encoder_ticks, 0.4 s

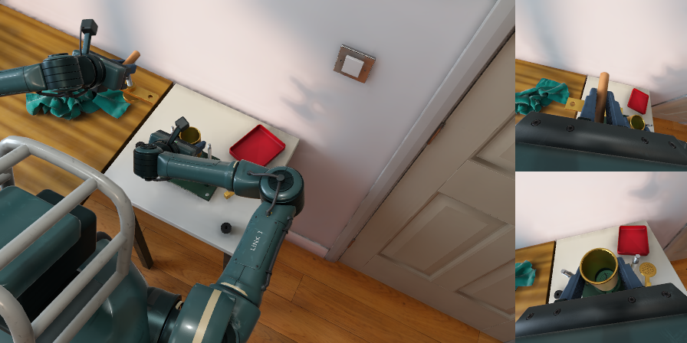R joints 88 10 -103 101 -144 91 106, 527 5 178, 77 -13 -63, -15 -99 2, 54. L joints 97 49 -78 115 -122 77 60, 552 162 362, 77 -11 -63, -14 -99 1, 17. Torso joints 412. Base. Camera -45 -272 1138, 49 8 -87, 30 -95 9
3054,2159,881,3202,411,3085,3249,54,3151,2601,1165,3359,664,2925,2735,17,412,0,0,2048

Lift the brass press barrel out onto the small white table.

3052,2154,883,3231,411,3115,3268,44,3152,2602,1166,3362,663,2926,2736,1,412,0,0,2048
